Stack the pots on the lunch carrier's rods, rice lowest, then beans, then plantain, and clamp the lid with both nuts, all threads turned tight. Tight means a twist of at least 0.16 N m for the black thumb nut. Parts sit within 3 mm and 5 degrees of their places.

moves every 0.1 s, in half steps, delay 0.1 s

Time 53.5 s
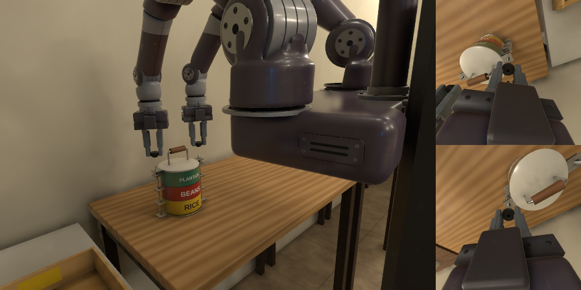C516 R480563471500600499404500472027e521452450 L449563446500600500400500492026e477456405

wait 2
R502512499 L502512499
R501524502 L500524500
R499530503 L501528502
R499528503503500501500 L501528502
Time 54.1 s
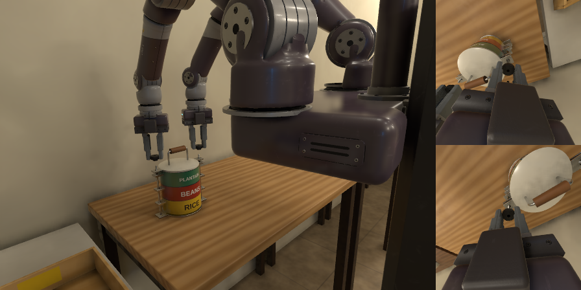C516 R480567471500600499404500472027e519456451 L449568446500600500400500492026e476460406

R502520499 L503520501
R502510496 L503510498
R503506498 L501504497
R502506499 L501506497
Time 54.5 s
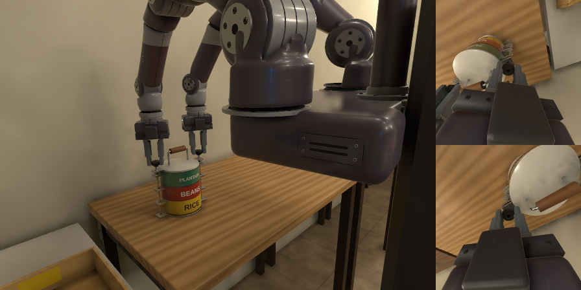C516 R480571472500600501404500472027e519458451 L449571446500600500400500492026e476462407

hold
hold
hold
hold
R502502499 L502502499
